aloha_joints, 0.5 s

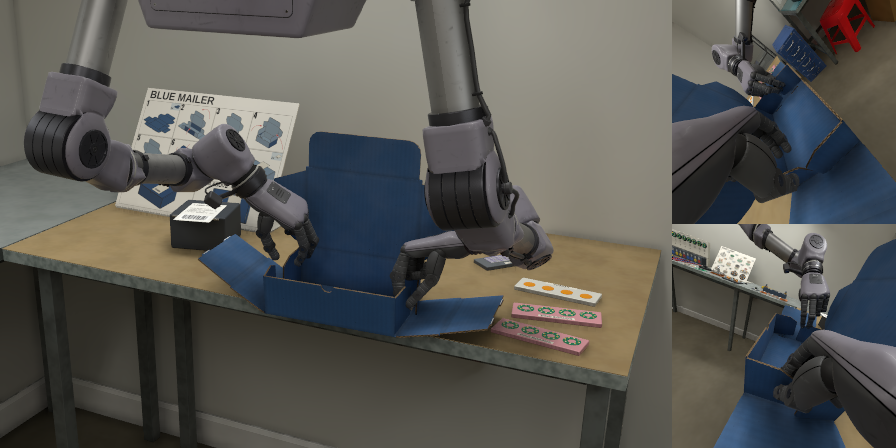R joints -9 13 74 -119 90 82, 234 -140 848, -32 21 -92, 3 98 21, 0, tips 15 40 124, 21 52 125, 5 52 125, -12 42 56, -28 39 51. L joints -32 3 107 -139 59 79, 244 93 881, 28 6 -96, -17 99 1, 30, tips 15 -24 124, 22 -69 125, 5 -70 125, -11 -40 65, -27 -38 58. Torso joints 627. Base. Camera -983 -604 1415, 85 42 -32, 44 -90 1
[-0.551, 0.045, 1.873, -2.421, 1.031, 1.384, 0.32, 0.015, -0.024, 0.124, 0.022, -0.069, 0.125, 0.005, -0.070, 0.125, -0.011, -0.040, 0.065, -0.027, -0.038, 0.058, -0.156, 0.220, 1.294, -2.068, 1.579, 1.427, 0.00, 0.015, 0.040, 0.124, 0.021, 0.052, 0.125, 0.005, 0.052, 0.125, -0.012, 0.042, 0.056, -0.028, 0.039, 0.051, 0.627, 0.000, 0.000, 0.000]

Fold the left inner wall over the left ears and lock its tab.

[-0.712, 0.138, 2.132, -2.402, 1.069, 1.505, 0.55, 0.015, -0.011, 0.124, 0.024, -0.082, 0.125, 0.005, -0.082, 0.125, -0.011, -0.041, 0.066, -0.027, -0.038, 0.059, -0.137, 0.213, 1.257, -2.082, 1.586, 1.434, 0.00, 0.018, 0.064, 0.113, 0.020, 0.039, 0.120, 0.005, 0.043, 0.119, -0.012, 0.041, 0.057, -0.027, 0.039, 0.052, 0.627, 0.000, 0.000, 0.000]
